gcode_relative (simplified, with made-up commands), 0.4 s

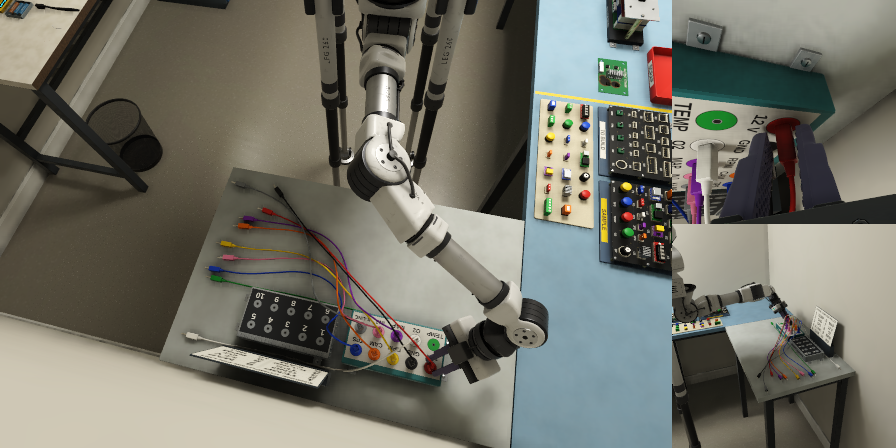R 890 119 60, 28 -56 -78, 90 43 1, 19. Base. Camera 967 -36 952, -39 -7 -92, -6 100 -5

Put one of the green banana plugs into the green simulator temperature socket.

G91 G1 X-4.8 Y9.5 Z16.4 A1.0 B0.4 C-0.2 S18.8
